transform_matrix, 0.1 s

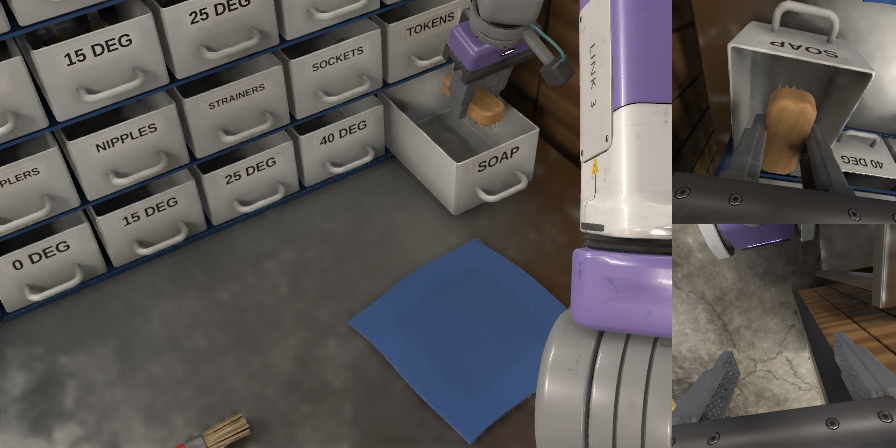R 357 70 210, 0 0 -100, 0 100 0, 94. L 268 664 127, 0 29 -96, -100 0 0, 35. Camera -236 20 729, 30 64 -71, 87 -49 -7
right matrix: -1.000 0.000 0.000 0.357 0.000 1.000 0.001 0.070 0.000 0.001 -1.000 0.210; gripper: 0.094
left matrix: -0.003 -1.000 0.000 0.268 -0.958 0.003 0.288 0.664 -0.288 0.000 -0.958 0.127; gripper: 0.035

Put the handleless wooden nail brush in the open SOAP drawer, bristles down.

right matrix: -1.000 0.000 0.000 0.357 0.000 1.000 0.000 0.070 0.000 0.000 -1.000 0.210
left matrix: 0.004 -1.000 0.023 0.269 -0.960 0.003 0.281 0.668 -0.281 -0.023 -0.959 0.095; gripper: 0.000
